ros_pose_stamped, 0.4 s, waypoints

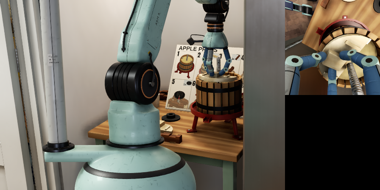R 414 -239 968, -9 4 -100, 92 -38 -9, 31, tips 0 -22 145, 21 12 146, -22 12 146. Base. Camera -1304 -189 1423, 95 12 -30, 11 -99 -6
pose: {position: {x: 0.4138, y: -0.2395, z: 0.9678}, orientation: {x: -0.829, y: -0.557, z: 0.024, w: 0.040}}
gripper: {position: 0.0314}
thumb: {thumb_x: 0.0000, thumb_y: -0.0219, thumb_z: 0.1450}
index: {index_x: 0.0213, index_y: 0.0117, index_z: 0.1457}
middle: {middle_x: -0.0218, middle_y: 0.0120, middle_z: 0.1458}
base: {forward: 0.0000, left: 0.0000, turn_left: 0.000}

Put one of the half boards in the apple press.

pose: {position: {x: 0.4135, y: -0.2395, z: 0.9597}, orientation: {x: -0.830, y: -0.558, z: 0.009, w: 0.020}}
gripper: {position: 0.0166}
thumb: {thumb_x: 0.0000, thumb_y: -0.0184, thumb_z: 0.1438}
index: {index_x: 0.0104, index_y: 0.0093, index_z: 0.1416}
middle: {middle_x: -0.0098, middle_y: 0.0089, middle_z: 0.1418}
base: {forward: -0.0001, left: 0.0000, turn_left: 0.000}
